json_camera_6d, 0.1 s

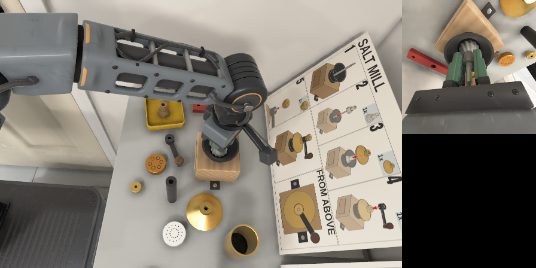R 46 15 572, -8 49 87, -62 66 -42, 19. Camera 1380, 8 -49 -87
{"arm": {"position": [0.046, 0.015, 0.572], "rotation": [0.778, 0.574, -0.254, -0.624, 0.658, -0.422], "gripper": 0.019}}

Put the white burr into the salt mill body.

{"arm": {"position": [0.046, 0.016, 0.573], "rotation": [0.778, 0.575, -0.253, -0.623, 0.658, -0.423], "gripper": 0.035}}
